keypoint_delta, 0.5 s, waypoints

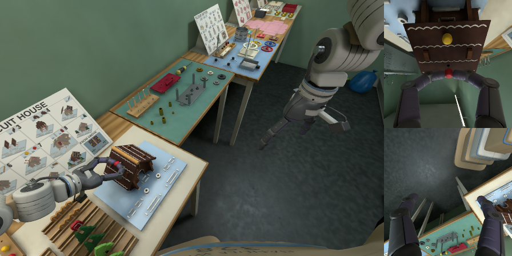R 247 361 277, 0 100 0, -93 0 -37, 123, tips 0 -70 146, 0 70 147. L -259 532 296, 43 55 72, -86 0 51, 11, tips 0 16 130, 0 -12 130. Base. Camera 673, 0 76 65, 100 0 0

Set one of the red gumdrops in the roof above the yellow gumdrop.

R500500500495499498504500501t500500500 L500502499509500495489500507t500497498i500506497 B500500500
